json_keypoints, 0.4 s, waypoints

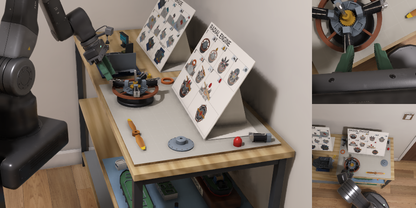R 436 -145 124, 14 -47 -87, -97 -25 -2, 38. Base. Camera -1056 -923 836, 83 33 -44, 38 -93 1
{"arm": {"points": [419.5, -88.5, 229.0, 463.8, -137.8, 124.9, 408.1, -152.2, 123.9]}, "base": [0.0, 0.0, 0.000]}

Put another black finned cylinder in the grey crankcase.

{"arm": {"points": [417.7, -88.0, 229.5, 461.6, -137.3, 125.3, 405.8, -151.6, 124.4]}}
